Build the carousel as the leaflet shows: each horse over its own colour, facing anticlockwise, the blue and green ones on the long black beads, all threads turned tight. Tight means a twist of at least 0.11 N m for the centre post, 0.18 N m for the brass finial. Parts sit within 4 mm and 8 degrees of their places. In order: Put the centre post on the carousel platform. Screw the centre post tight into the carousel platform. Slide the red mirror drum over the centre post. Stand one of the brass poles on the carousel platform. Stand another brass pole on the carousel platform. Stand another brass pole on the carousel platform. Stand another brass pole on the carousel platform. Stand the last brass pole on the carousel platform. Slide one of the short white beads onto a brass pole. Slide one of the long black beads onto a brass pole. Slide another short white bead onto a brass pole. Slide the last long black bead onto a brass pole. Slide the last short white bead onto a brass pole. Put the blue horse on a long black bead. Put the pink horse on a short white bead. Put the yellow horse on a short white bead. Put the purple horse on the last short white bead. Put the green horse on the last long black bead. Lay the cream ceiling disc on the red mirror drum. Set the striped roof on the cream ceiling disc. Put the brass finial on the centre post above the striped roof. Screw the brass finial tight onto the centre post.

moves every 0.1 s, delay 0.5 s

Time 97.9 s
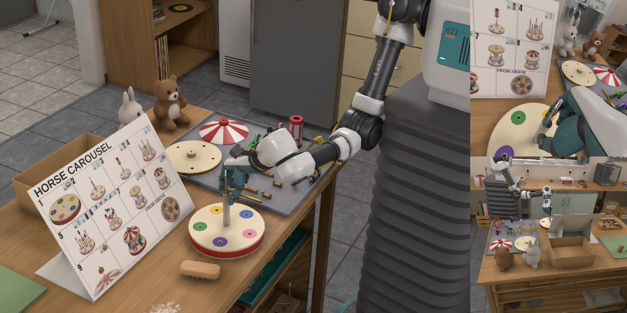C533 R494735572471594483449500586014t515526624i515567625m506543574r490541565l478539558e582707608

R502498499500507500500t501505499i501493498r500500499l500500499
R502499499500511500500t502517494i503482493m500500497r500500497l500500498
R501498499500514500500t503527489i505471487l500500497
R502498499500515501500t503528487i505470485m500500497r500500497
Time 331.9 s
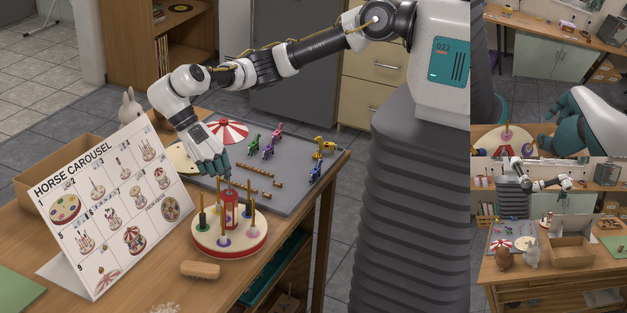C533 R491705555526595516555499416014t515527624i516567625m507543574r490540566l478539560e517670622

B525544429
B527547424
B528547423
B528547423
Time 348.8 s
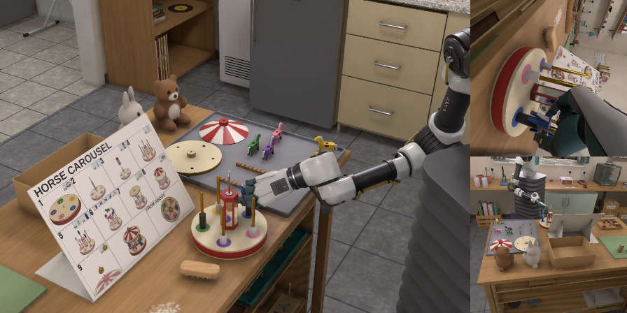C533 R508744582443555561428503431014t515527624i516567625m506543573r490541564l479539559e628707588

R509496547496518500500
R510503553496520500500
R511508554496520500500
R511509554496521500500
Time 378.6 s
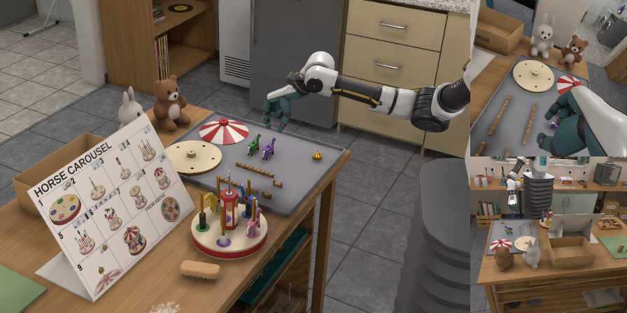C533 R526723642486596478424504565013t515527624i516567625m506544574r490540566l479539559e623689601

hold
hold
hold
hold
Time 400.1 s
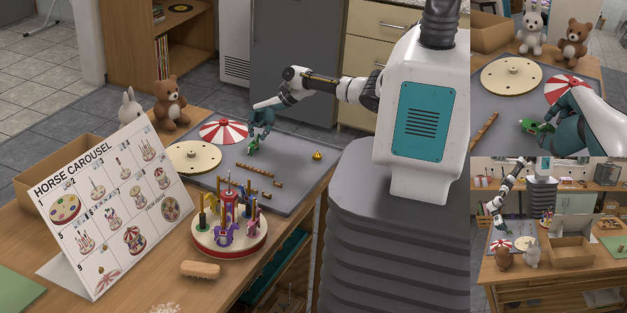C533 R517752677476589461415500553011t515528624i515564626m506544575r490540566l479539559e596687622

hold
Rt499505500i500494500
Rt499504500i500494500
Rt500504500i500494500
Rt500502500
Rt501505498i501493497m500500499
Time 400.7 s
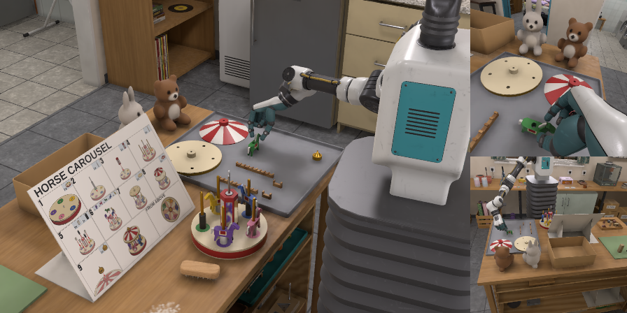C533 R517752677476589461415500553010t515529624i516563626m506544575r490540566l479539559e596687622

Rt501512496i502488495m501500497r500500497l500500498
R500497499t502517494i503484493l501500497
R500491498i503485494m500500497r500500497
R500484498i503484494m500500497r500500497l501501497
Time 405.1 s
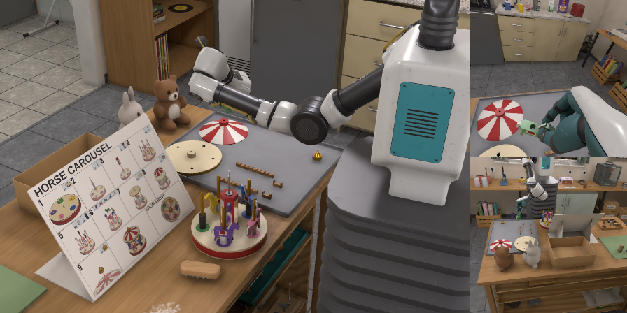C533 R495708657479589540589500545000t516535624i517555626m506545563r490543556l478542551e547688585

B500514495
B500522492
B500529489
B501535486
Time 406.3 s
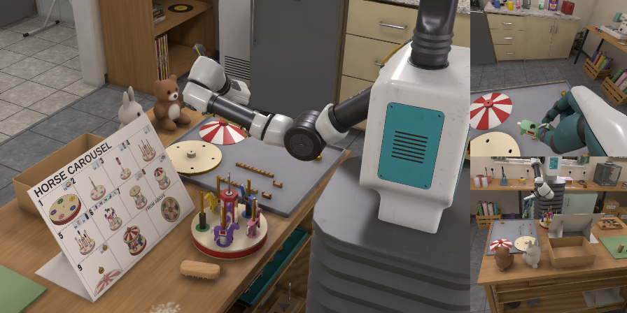C533 R495708640482589541592500539000t516535624i517555626m506545563r490543556l478542551e542687566

B502568474
B502568474
B501568474
B501567474
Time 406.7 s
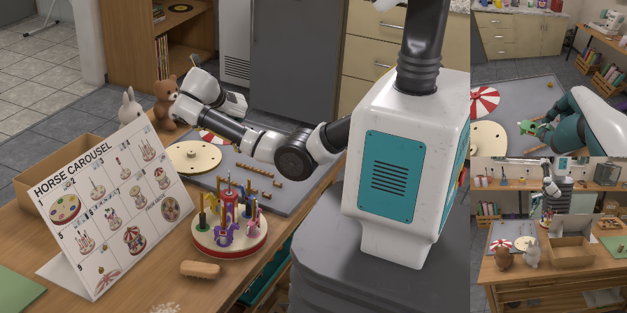C533 R493708621485589542595500532000t516535624i517555626m506545563r490543556l478542551e535687545

B501564475
B502561477
B501557479
B501552480
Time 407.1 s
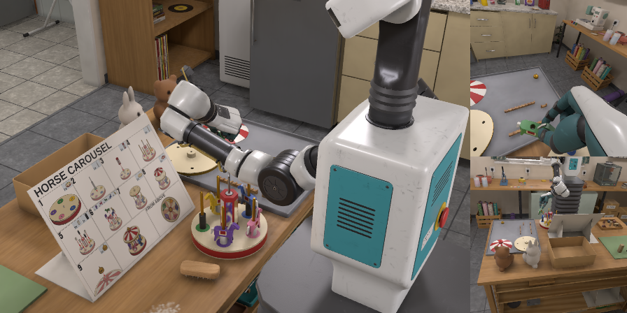C533 R490708601489589543597500525000t516535624i517555626m506545563r490543556l478542551e526687523

B501546482
B501541484
B500535486
B500528489
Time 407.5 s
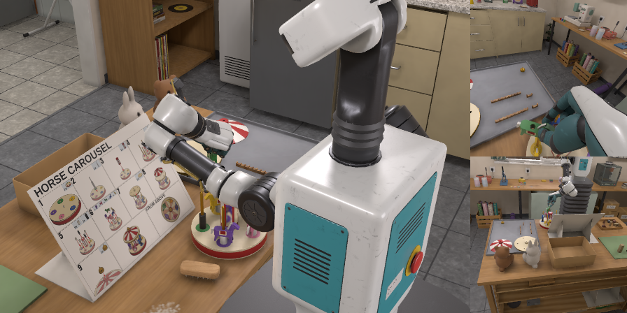C533 R485708583492589544598500518000t516535624i517555626m506545563r490543556l478542551e516687502

B500521492
B500514495
B500507497
hold
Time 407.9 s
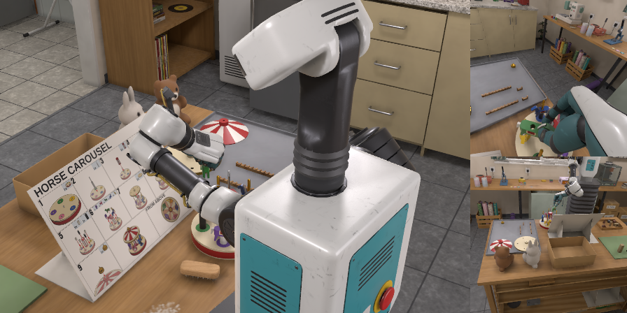C533 R481708570494589545599500512000t516535624i517555626m506545563r490543556l478542551e507687487

hold
hold
hold
hold
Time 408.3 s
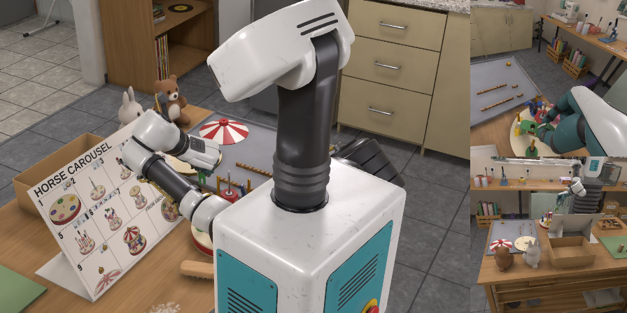C533 R479708565495589545599500510000t516535624i517555626m506545563r490543556l478542551e502688480

hold
hold
hold
R499504497501502499500
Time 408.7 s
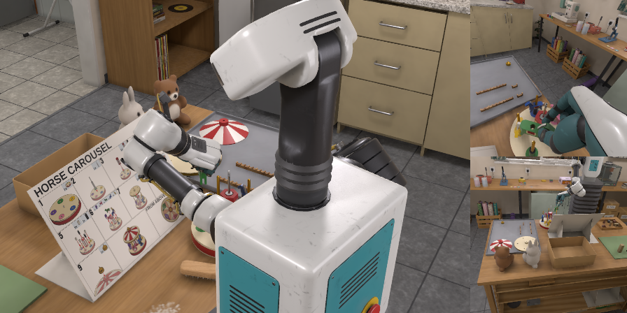C533 R480708566495589544599500510000t516535624i517555626m506545563r490543556l478542551e502687479

R497510494503504498500
R496514493503505497500
R497513494502504498500
R499508496501502499500
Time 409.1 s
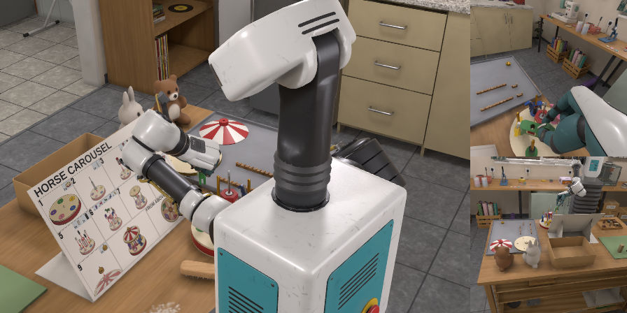C533 R479708565495589545599500510000t516535624i517555626m506545563r490543556l478542551e502688479

hold
hold
R500498499
hold
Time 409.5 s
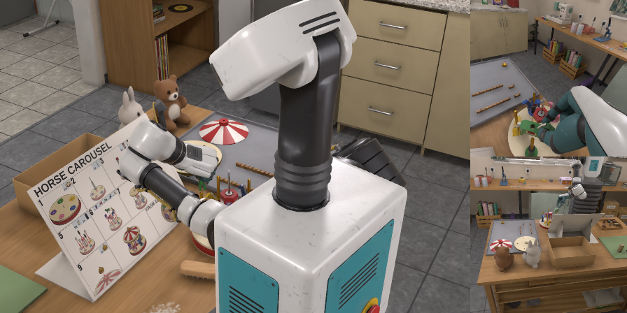C533 R479713564500588547600497505000t516535624i517555626m506545563r490543556l478542551e501688478

hold
R500506498
R500515498501500501500
R500517498
R499512499
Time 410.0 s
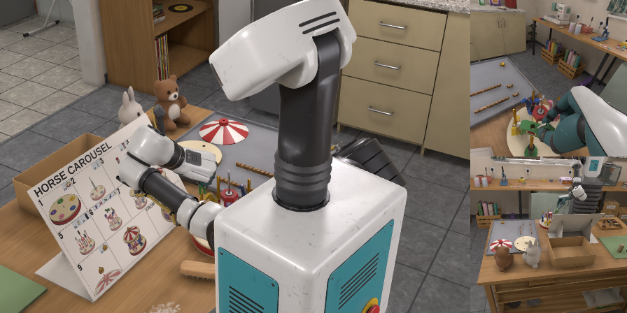C533 R479715563501588548600497504000t516535624i517555626m506545563r490543556l478542551e501688477

R500509498
R500511498
R500519498
R500527499
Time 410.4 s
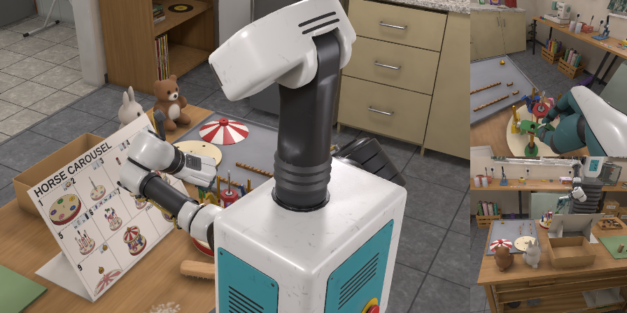C533 R479719563500588548600497504000t516535624i517555626m506545563r490543556l478542551e501688477

R500531499
R500529499
R500522498
R500513498
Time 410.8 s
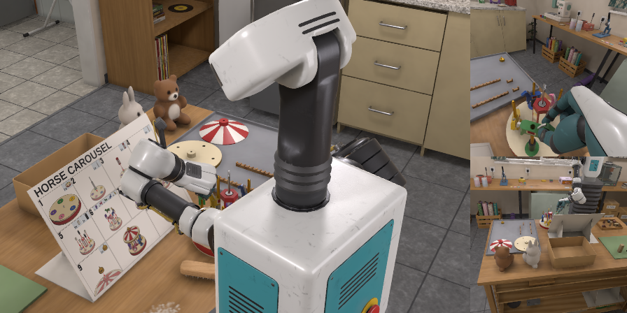C533 R478724563500588548600497504000t516535624i517555626m506545563r490543556l478542551e501689476

R500505498
hold
hold
R501498499t503512496i501488495
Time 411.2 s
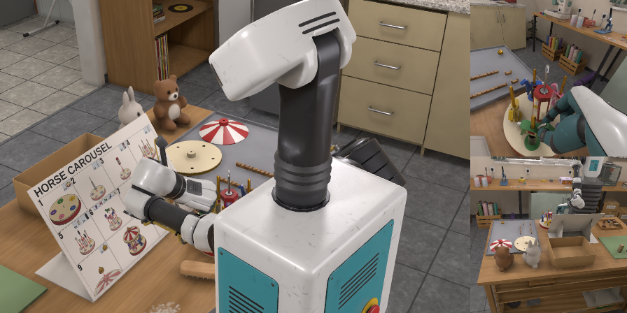C533 R478736563500588548600497504000t516535624i517555626m506545563r490543556l478542551e501689476

Rt501504499i500496499
Rt500499500i500501500
Rt500497500i501503500
Rt499495500i500505500
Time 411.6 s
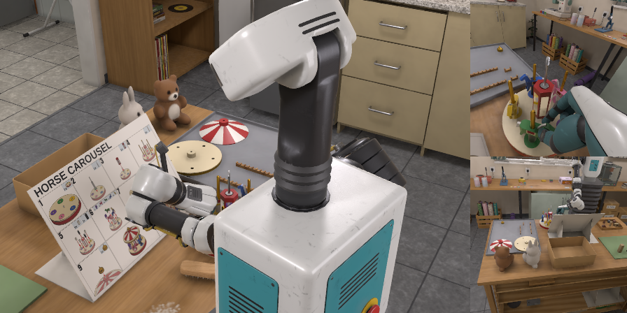C533 R478739563500588548600498504000t516535624i517555626m506545563r490543556l478542551e501689476

Rt499494500i499508499m500499505r500498504l500498504
Rt499497500i498506499m500499504r500499503l500499503
Rt500501500i499503500m500499507r500498507l501498506
R500496498t499502500i499500500m500500504r500499504l501500503
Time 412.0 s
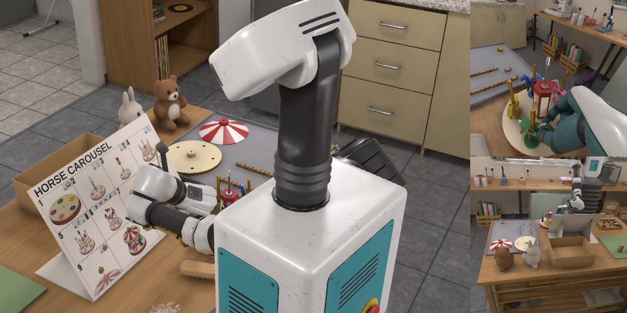C533 R478739563500588548600498504003t516533624i517557626m506545563r490543556l478542551e501689476

R500485498m500501504r500500504l500500503
R501472498m500500502r500500502l500500502
R507462497499499500500m500500502r500500502
R517461494498498500500m500500502
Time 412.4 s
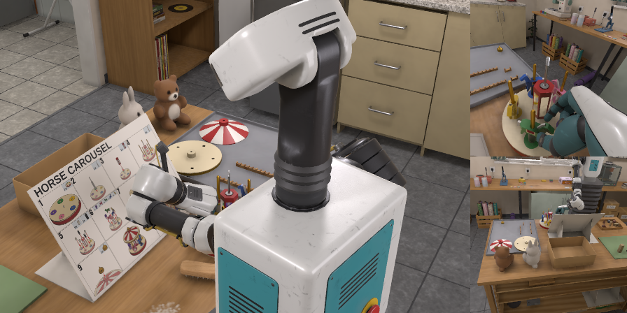C533 R478739563500588548600498504011t515528624i516564625m506544567r490542559l478540554e501689476

R533468490496496501500m500500502r500500502l501500501
R546478487493495501500
R555485487492494502500m500500502r500499501
R558486488492492502500
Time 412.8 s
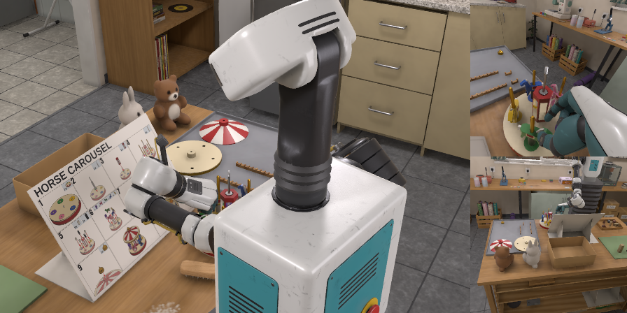C533 R479732563500588548600498504009t515530624i515564625m507544571r490541564l478540558e502690476

R560488492493490501500
R559490499494488501500
R557493509495486501500
R552496517495485500500
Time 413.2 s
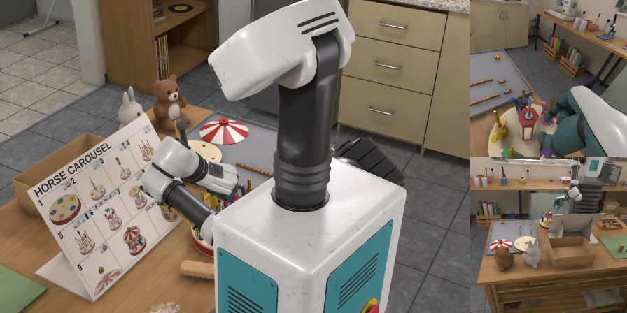C533 R493722559496591542600499510009t515530624i515564625m507544573r490541566l479540559e512697474

R545500526496483499500
R537504532496483499500
R529507535497483499500
R523508537497484498500
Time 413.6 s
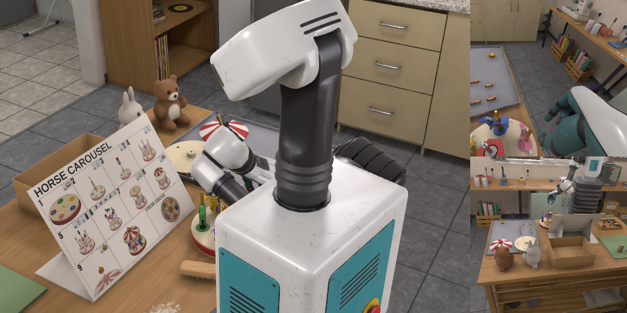C533 R516718557489594532597504524009t515530624i515564625m507544575r490540566l479540559e536704475

R518508538498484498500
R514508538498484498500
R510507531499487498500
R506505521500491499500
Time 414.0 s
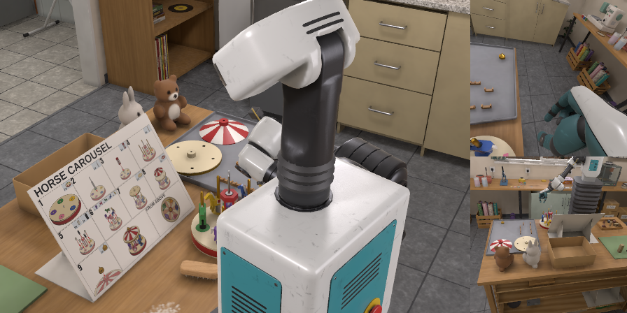C533 R533720568483596523589505545009t515530624i515564625m507544575r490540566l479540559e565696484

R503502510
hold
hold
R499499499
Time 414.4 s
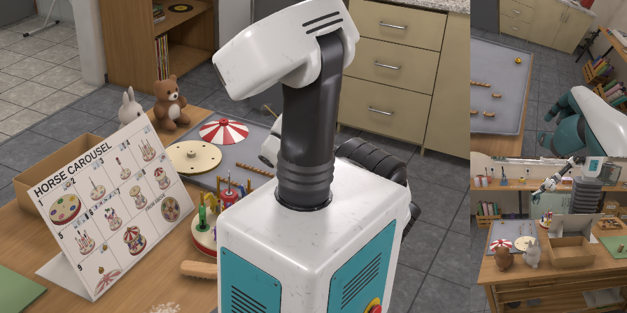C533 R540724583482597515577505564009t515530624i515564625m507544575r490540566l479540559e573688490

hold
hold
hold
B499498501
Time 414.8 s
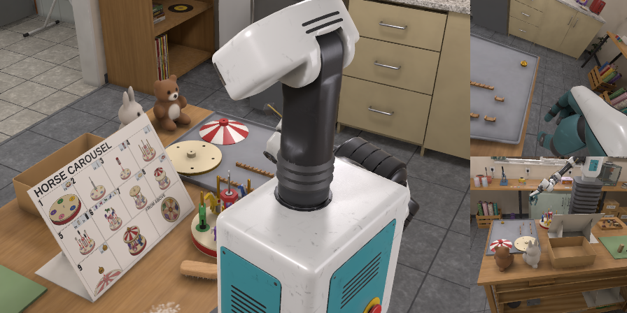C533 R542725587481597514573504568009t515530624i515564625m507544575r490540566l479540559e572687492

B498497503
B497495505
B496493507
B495491509
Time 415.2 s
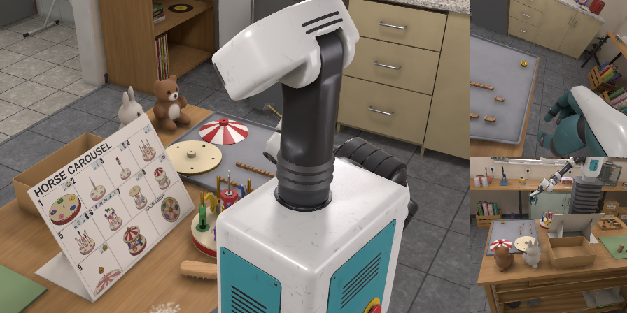C533 R542725587481597514573504568009t515530624i515564625m507544575r490540566l479540559e572687492

B494489510
B493487512
B493485513
B492484515
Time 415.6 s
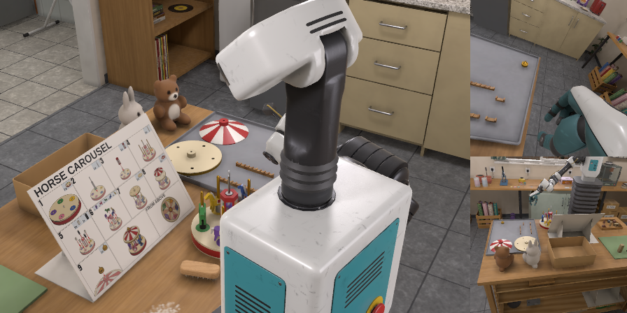C533 R541725588481597514573504569009t515530624i515564625m507544575r490540566l479540559e572687493

B490482517
B489481518
B489479520
B488477521
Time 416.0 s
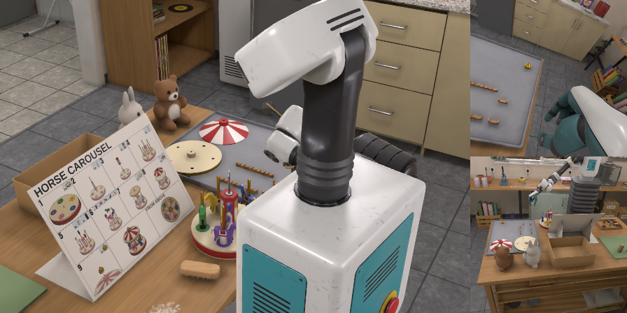C533 R540725591481597514570504571009t515530624i515564625m507544575r490540566l479540559e575687496

B487475522
B487474524
B486473526
B485471527
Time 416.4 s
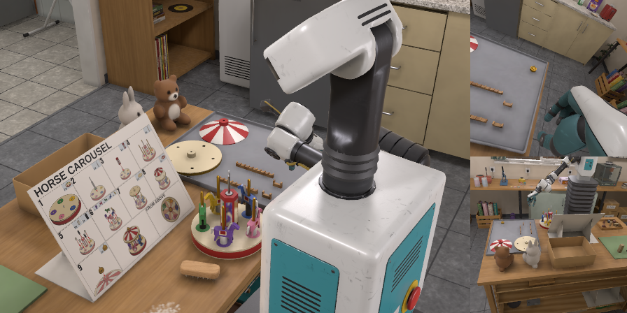C533 R539725595480597513567504574009t515530624i515564625m507544575r490540566l479540559e578687502

B484470528
B484469528
B483467530
B483466531
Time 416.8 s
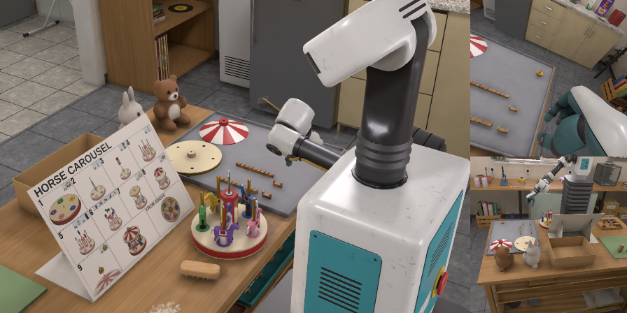C533 R537725600479597511561504579009t515530624i515564625m507544575r490540566l479540559e582687510

B482465532
B482465533
B481464534
B481463534
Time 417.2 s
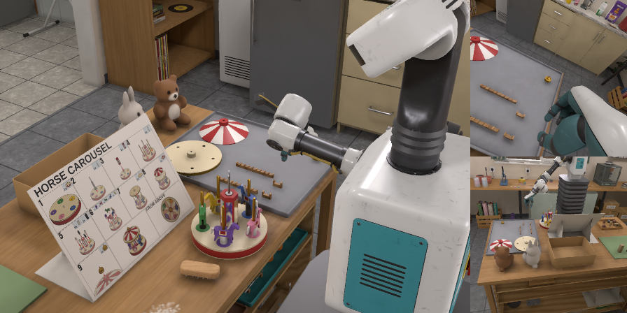C533 R534725607478597509553504584009t515530624i515564625m507544575r490540566l479540559e587687523

B480462535
B480461536
B480460536
B480460536
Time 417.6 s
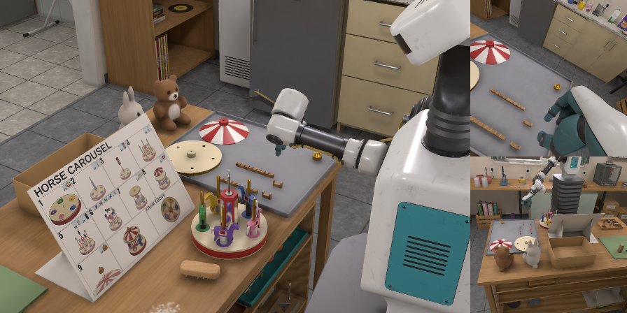C533 R530725614477597507546504589009t515530624i515564625m507544575r490540566l479540559e590687533

B480460537
B480460538
B479459538
B479459538
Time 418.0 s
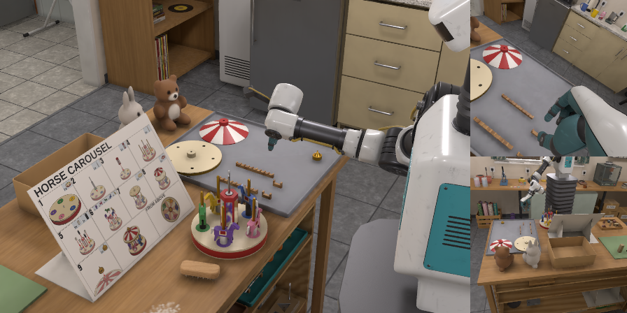C533 R525725621477597505536504593009t515530624i515564625m507544575r490540566l479540559e593687547

B479459538
B479459537
B479459537
B480459537
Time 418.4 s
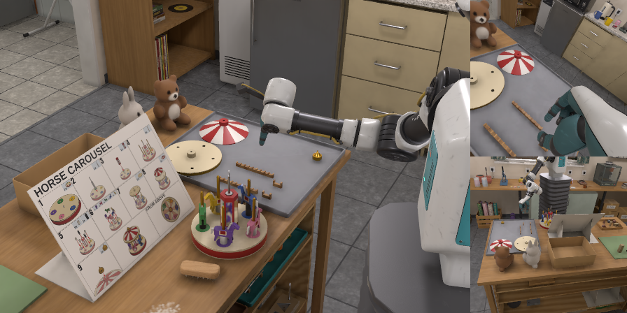C533 R518725628476597502525504597009t515530624i515564625m507544575r490540566l479540559e595687562

B480460537
B480460537
B480461536
B480461536
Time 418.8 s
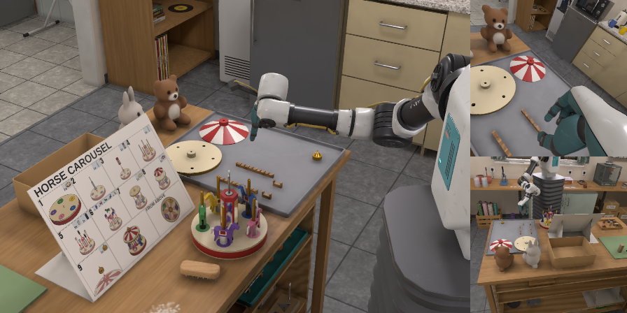C533 R511725634476597499514504599009t515530624i515564625m507544575r490540566l479540559e594687577

B481463535
B481463534
B481464533
B482464533
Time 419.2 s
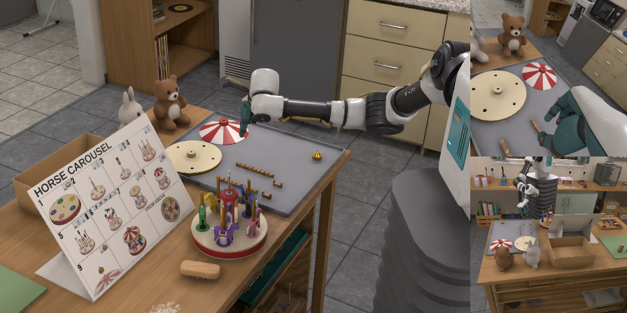C533 R503725639477597497503504600009t515530624i515564625m507544575r490540566l479540559e592687592

B483465532
B483466531
B483467530
B484469529
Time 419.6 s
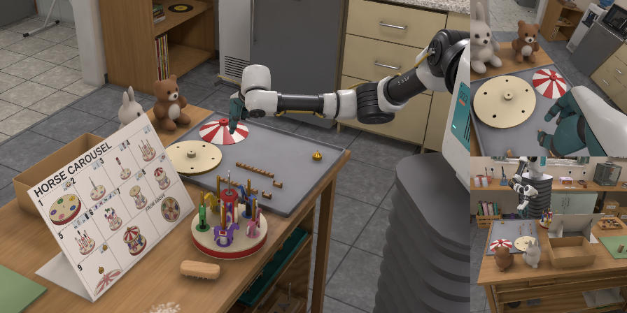C533 R495725643477597494493504600009t515530624i515564625m507544575r490540566l479540559e589687606

R501498499 B484471528
B485472527
B486473525
B487474524
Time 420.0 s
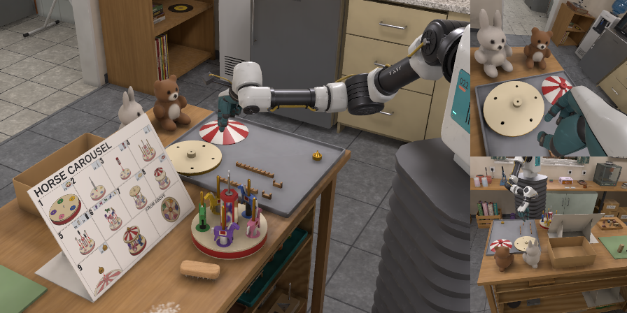C533 R488725646478597492483504598009t515530624i515564625m507544575r490540566l479540559e585687618

B487475522
B488477521
B489479520
B490481518
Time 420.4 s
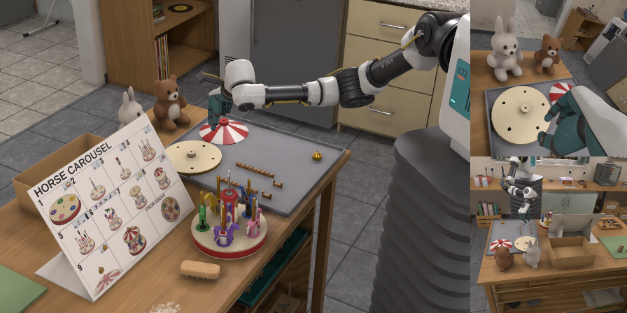C533 R481725648478597490475504597009t515530624i515564625m507544575r490540566l479540559e580687629

B490482516
B491484515
B493486513
B494488512
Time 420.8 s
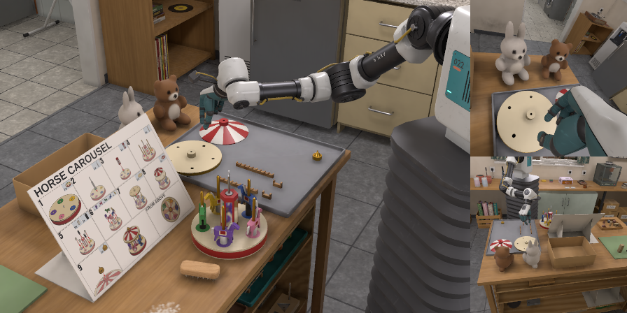C533 R476725650479597489468504595009t515530624i515564625m507544575r490540566l479540559e575687637

B494490510
B495491508
B496493506
B497495505
